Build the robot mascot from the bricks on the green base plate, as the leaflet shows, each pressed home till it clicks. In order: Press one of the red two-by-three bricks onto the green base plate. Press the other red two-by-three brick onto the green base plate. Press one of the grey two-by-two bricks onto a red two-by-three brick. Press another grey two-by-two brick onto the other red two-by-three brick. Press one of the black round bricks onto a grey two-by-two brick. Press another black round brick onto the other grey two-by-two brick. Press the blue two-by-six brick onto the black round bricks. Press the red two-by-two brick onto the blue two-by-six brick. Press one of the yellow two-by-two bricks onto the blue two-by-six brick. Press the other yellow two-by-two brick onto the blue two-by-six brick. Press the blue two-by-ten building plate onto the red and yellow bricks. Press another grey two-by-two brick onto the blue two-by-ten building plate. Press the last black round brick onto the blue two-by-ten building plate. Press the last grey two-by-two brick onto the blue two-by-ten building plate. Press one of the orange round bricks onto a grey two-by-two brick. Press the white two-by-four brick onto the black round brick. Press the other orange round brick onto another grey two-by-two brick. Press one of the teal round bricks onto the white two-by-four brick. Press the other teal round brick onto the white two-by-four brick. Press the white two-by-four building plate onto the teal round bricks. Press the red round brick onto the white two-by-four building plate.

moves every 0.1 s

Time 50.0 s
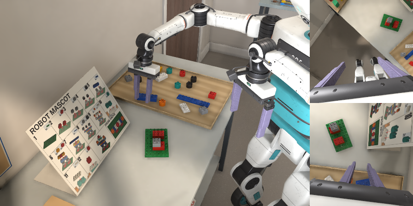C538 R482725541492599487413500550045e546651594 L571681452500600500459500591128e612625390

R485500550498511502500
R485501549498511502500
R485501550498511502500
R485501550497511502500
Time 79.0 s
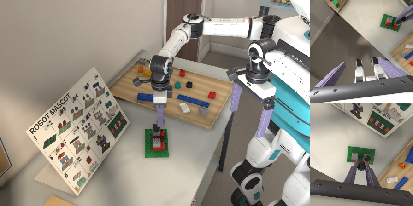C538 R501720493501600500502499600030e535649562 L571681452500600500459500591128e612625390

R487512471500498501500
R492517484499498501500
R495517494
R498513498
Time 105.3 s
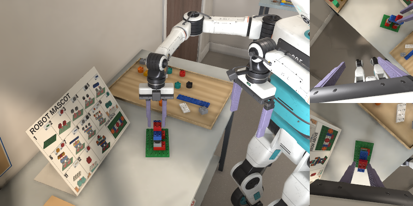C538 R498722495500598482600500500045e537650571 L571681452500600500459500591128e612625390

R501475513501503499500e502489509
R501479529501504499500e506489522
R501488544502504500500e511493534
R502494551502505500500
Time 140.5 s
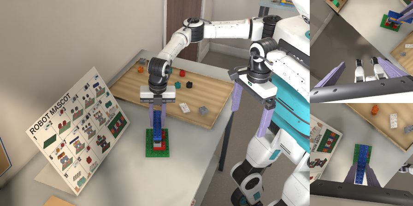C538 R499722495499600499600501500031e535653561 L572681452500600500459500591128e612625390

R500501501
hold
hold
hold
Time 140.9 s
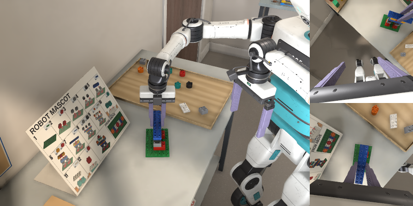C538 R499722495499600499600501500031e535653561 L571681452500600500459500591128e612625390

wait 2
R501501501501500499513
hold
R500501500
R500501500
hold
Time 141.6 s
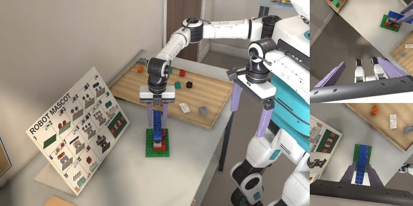C538 R499722495500600500600500500044e535653561 L571681452500600500459500591128e612625390

R500500500500500500500
R500497500
R500491500
R499483503500498500500
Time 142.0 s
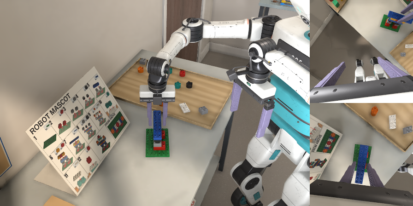C538 R499721495500600500600500500044e535652561 L571681452500600500459500591128e612625390

R499475508501495500500
R498475522503491500500
R496483540504487500500
R493492552504486500500
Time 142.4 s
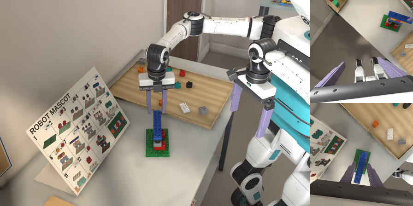C538 R498711505499600504599500514044e536648568 L571681452500600500459500591128e612625390

R493496555503487500500
R494498555503488501500
R493499554503488501500
R493500555504489501500e514496532
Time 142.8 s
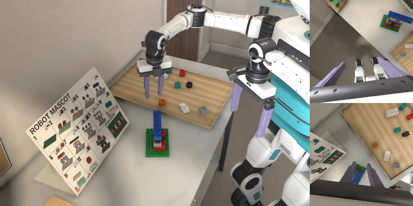C538 R495710529497600507594501533044e541647585 L571681452500600500459500591128e612625390

R493501555504489501500
R494502555503489501500
R494503555503490501500
R493503555503490501500
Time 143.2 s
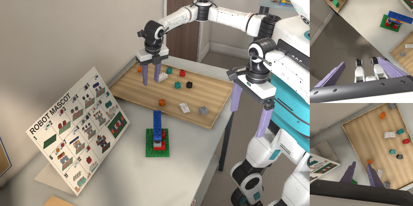C538 R492711554493599511588500548044e549647599 L571681452500600500459500591128e612625390

R493503554503489501500
R494503554503489501500
R494504555503490502500
R493505555502490502500
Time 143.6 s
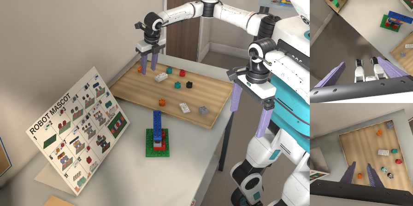C538 R489712575490599514580500560044e559648610 L571681452500600500459500591128e612625390

R493505554502490502500
R493505553503490502500
R494506553503489502500
R494508554502489503500
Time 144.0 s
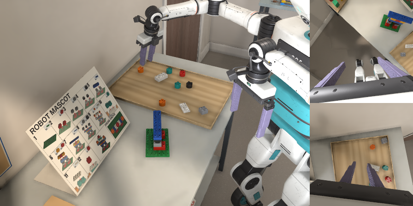C538 R486715602485598515568499574044e567649617 L571681452500600500459500591128e612625390

R493508554502489503500
R493509553502489503500
R494511552502489503500
R494513552502488503500
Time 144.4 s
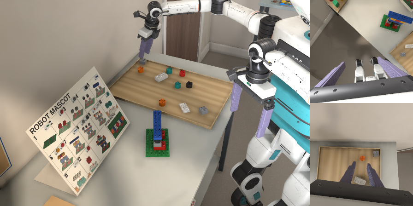C538 R483719626478597514554500584044e573649620 L571681452500600500459500591128e612625390

R494515551502488503500
R494519546502488503500
R495523537502488503500
R496524526502491503500
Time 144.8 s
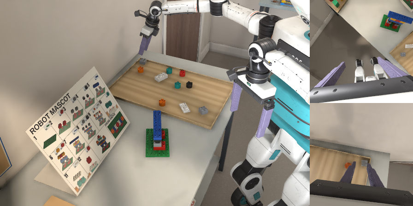C538 R481727646472595511538500592044e571651620 L571681452500600500459500591128e612625390

R498524514501494502500
R499520505501496501500
R499514501501498501500
R500508500
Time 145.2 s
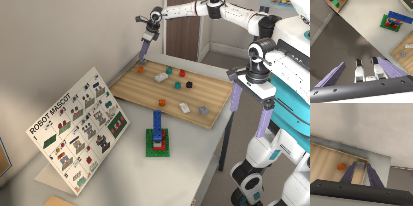C538 R480736650469595511532500595044e569653618 L571681452500600500459500591128e612625390

hold
hold
hold
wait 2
R500505500
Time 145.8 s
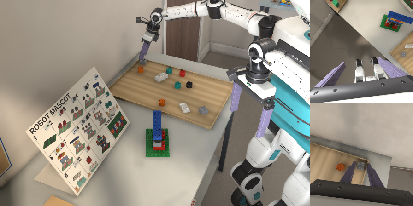C538 R480737650469595511532500595044e569653618 L571681452500600500459500591128e612625390

R499509500
R499512499
R500512499
R500509500
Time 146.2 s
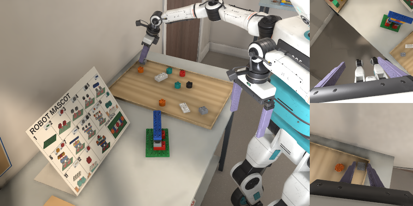C538 R480741650469595511532500595044e567655617 L571681452500600500459500591128e612625390

R500505501
hold
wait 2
R500500500500500500460
R500500500500500500460
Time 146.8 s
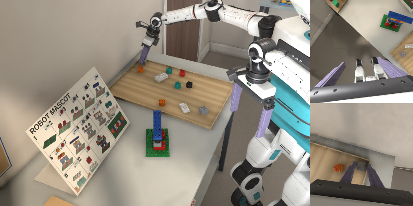C538 R480743650469595511532500595044e567655616 L571681452500600500459500591128e612625390

R500500500500500500460
R500500500500500500464
hold
hold
R500497500
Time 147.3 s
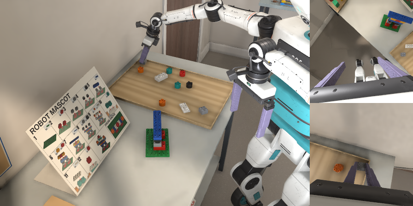C538 R480743650469595511532500595030e567655616 L571681452500600500459500591128e612625390

R500492500
R500482499
R501470497
R502463487499498500500
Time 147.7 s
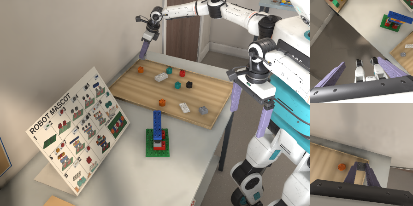C538 R480733649469594511532500595030e570653619 L571681452500600500459500591128e612625390

R504462473499497500500
R505466462500497500500
R506473454500496499500
R506479450500496499500
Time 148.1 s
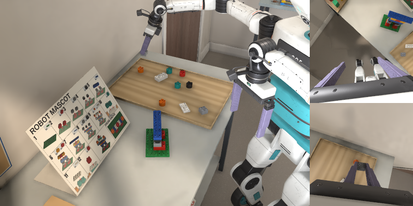C538 R482718631468594509526499596030e578649623 L571681452500600500459500591128e612625390

R506483448499497499500
R507486447499497499500
R507489446499497500500
R506490446499497500500
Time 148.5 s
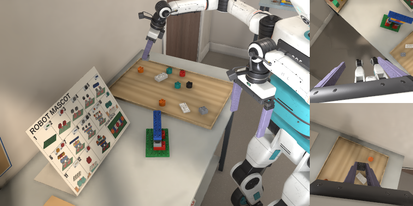C538 R485713611468594508523499597030e579648624 L571681452500600500459500591128e612625390

R506491446500496499500
R507492446500496499500
R507492446499497500500
R507493446499497500500
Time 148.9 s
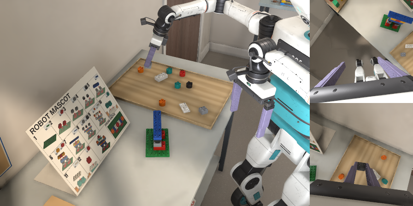C538 R488708584467594506517500598030e574649621 L571681452500600500459500591128e612625390

R506494446500497499500
R506495446500497499500e476500484 Le500500500
R507495446500497500500e476498482
R507495446500497500500e474499480
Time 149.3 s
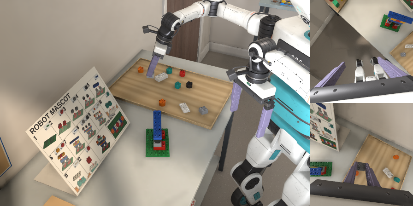C538 R491706560467594505513499599030e564649614 L571681452500600500459500591128e612625390

R507497446499496500500
R507498446499496500500
R507499446500497500500
R506499445500497500500
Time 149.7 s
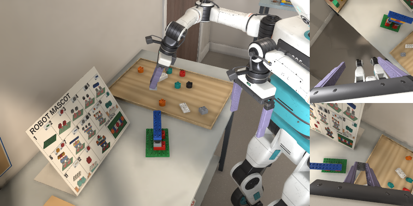C538 R494705539467594503508499600030e552650602 L571681452500600500459500591128e612625390

R506501446499496500500
R506504450499496500500
R506506455500496500500e483500467 Le500500500
R505510466500497500500e488500475
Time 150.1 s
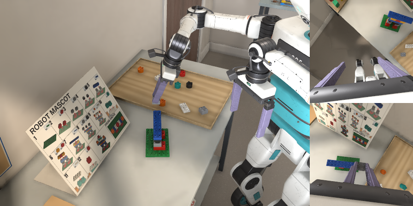C538 R497707514467595501502499600030e542651586 L571681452500600500459500591128e612625390

R503516480499497500500
R501517491499498500500
R500513497
R500507500
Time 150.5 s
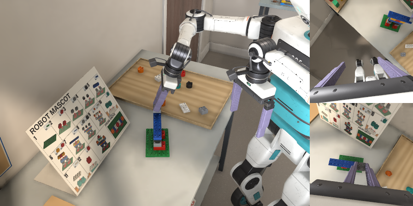C538 R498713511467595500500500600030e540653583 L571681452500600500459500591128e612625390

hold
hold
R500500500
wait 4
R500503500
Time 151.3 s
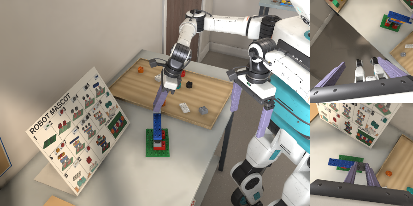C538 R498714511467595500500500600030e541653583 L571681452500600500459500591128e612625390

R500506500
hold
hold
R500500500
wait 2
R500502500
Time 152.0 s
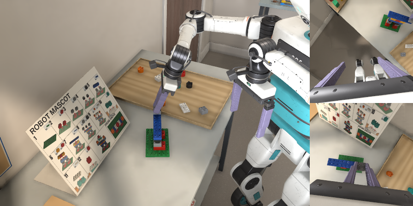C538 R498715511467595500500500600030e541654583 L571681452500600500459500591128e612625390

R500504500
R500506500
R500507500
R500510500
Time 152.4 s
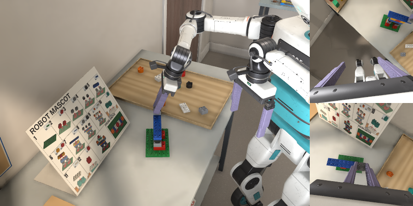C538 R498716511467594500500500600030e541654583 L572681452500600500459500591128e612625390

R500512500
R500511500
R500512500
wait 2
R500507500
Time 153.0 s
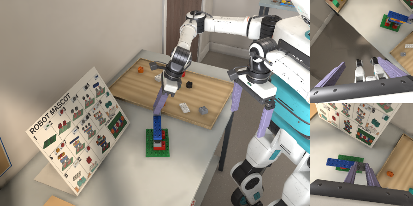C538 R498717511467594500500500600030e541655583 L572681452500600500459500591128e612625390

R500502500
R500501500
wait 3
R500501500500500500514
hold
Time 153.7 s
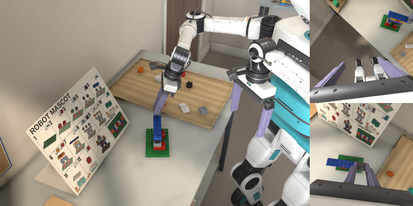C538 R498717511467594500500500600030e541655583 L571681452500600500459500591128e612625390

hold
hold
hold
hold
R500499500
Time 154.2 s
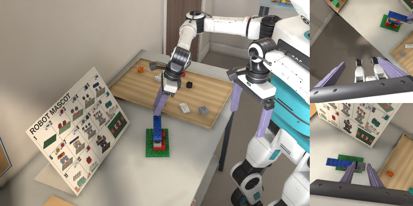C538 R498717511467594500500500600044e541655583 L571681452500600500459500591128e612625390

R500494500
R500487501500499499500
R503479506500496498500
R507474513500492497500
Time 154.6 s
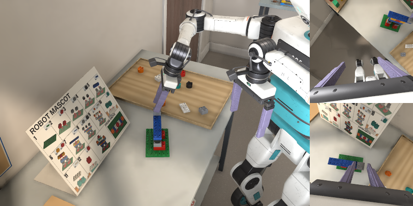C538 R498711512469595499497500600044e541653584 L571681452500600500459500591128e612625390

R515480528501488496500
R521489541501485495500
R525498547501484494500
R526502548501485494500
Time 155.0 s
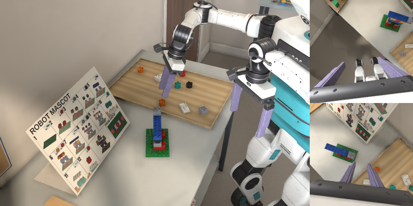C538 R507706528475597494476500597044e551650601 L571681452500600500459500591128e612625390

R526504549502486494500
R526506549502486495500
R526508549502486495500
R526509549502486495500
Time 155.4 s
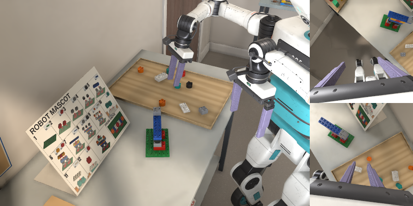C538 R518708550484598492456500590044e569649618 L571681452500600500459500591128e612625390

R526511549503486495500
R526513549503487495500
R525515548503487495500e541497517
R524518547504486496500
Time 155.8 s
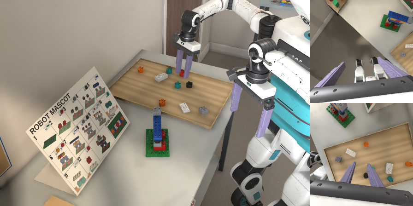C538 R529714571492599493438500578044e589647628 L571681452500600500459500591128e612625390

R523522545504485496500
R522527541504486496500
R517531533504488497500
R512532524503490498500
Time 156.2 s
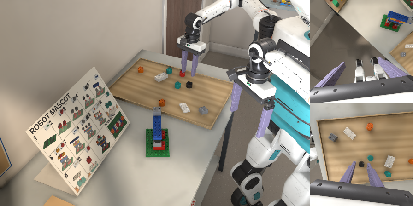C538 R539725589498600498423500564044e602644631 L571681452500600500459500591128e612625390

R507530513502493498500
R503525505502496499500e495503500
R501518501501498500500
R500510500
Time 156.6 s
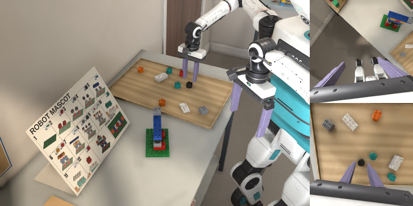C538 R540736593500600500418500558044e601644631 L571681452500600500459500591128e612625390

R500505500
hold
hold
hold
hold
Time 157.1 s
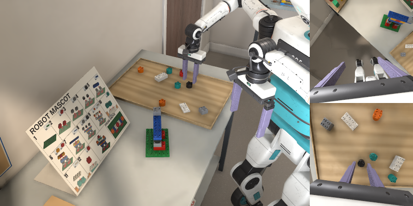C538 R540738593500600500418500558044e600644630 L571681452500600500459500591128e612625390

R500506500
R500512500
R500515500
R500514500
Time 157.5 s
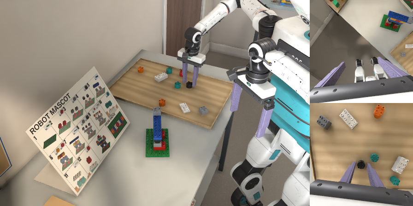C538 R540743593500600500418500558044e598645630 L571681452500600500459500591128e612625390

R500511499
R500506499
R500503500
hold
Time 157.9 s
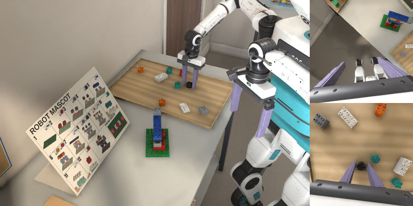C538 R540745592500600500418500558044e597645630 L571681452500600500459500591128e612625390

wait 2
R500500500500500500460
R500500500500500500460
R500500500500500500460
hold
R500500500500500500469
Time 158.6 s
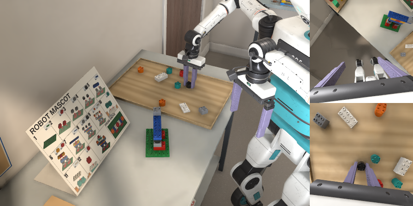C538 R540745592500600500418500558031e597645630 L571681452500600500459500591128e612625390

hold
R500497500
R500492500
R500483500500499500500
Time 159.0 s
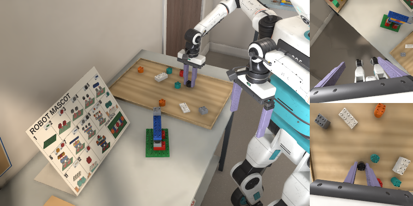C538 R540744592500600500418500558030e597645630 L571681452500600500459500591128e612625390

R499472498
R497463492500497500500
R493459483500495499500e496506500
R488461473500493499500
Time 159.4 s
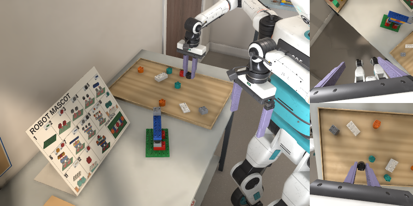C538 R538726587499600500415500553030e600645630 L571681452500600500459500591128e612625390

R484467464500493499500
R483474458500493500500
R481478456500492500500
R480481455500492500500
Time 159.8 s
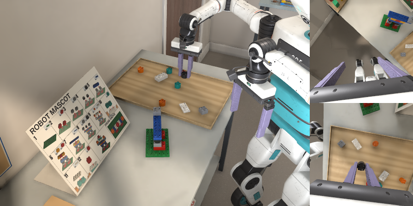C538 R530715569500600500409500542030e583647626 L571681452500600500459500591128e612625390

R480484453500493500500
R480486453500493500500
R480488453500493500500
R479489453499493501500
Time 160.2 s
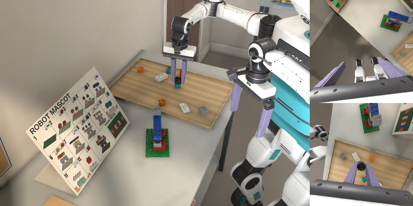C538 R523709551501600501406500534030e562649613 L571681452500600500459500591128e612624390

R479491452499493501500
R480492452500493501500
R480493452500492501500
R479494452500492501500e473496458
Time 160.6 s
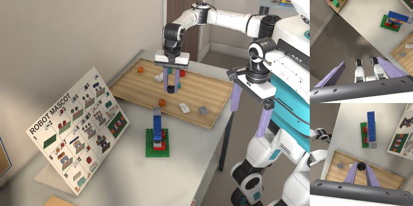C538 R513705527500600501402500521030e547650595 L571681452500600500459500591128e612624390

R479495452499493500500e476495456
R479497452499492501500e481497455
R479499453499492501500e484498453
R481502456499492501500e488498456
